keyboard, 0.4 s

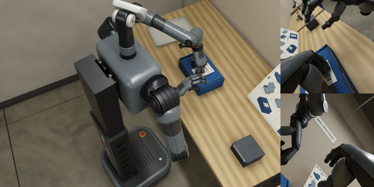R 269 1245 855, 92 35 18, 31 -93 21, 50, tips 17 14 123, 27 80 125, 6 80 124, -16 80 120. L 268 1317 1017, -9 98 18, -47 -20 86, 41, tips 17 -18 123, 26 -77 125, 6 -75 124, -13 -40 67. Base. Camera 2219, -4 84 54, 100 5 0

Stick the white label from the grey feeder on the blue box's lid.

L> a2 f9 x1
